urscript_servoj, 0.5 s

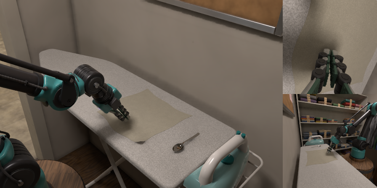R joints -43 -17 127 1 58 -93, 511 246 907, 37 37 -85, 60 60 53, 2. Camera 602 -586 1569, -3 83 -56, 100 4 0
servoj([-0.7473, -0.3031, 2.2239, 0.0255, 1.0161, -1.6189])
rq_move(251)

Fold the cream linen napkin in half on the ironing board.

servoj([-0.7468, -0.2810, 2.2613, 0.0258, 1.0163, -1.6195])
rq_move(242)
